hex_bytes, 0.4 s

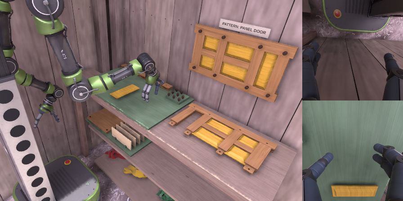R 33 643 1046, -1 100 -2, -59 -2 -81, 81, tips 0 -49 145, 12 50 147, -12 49 147. L -669 956 1140, -12 98 -13, -68 -17 -72, 126, tips 0 75 145, 12 -74 147, -12 -74 147. Base. Camera 1574, 3 54 84, 100 -5 0

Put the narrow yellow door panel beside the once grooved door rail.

4BB6C28048098271E85ED8007F3800800800800800800800801800800800800800000800800800800800800800800800800805800
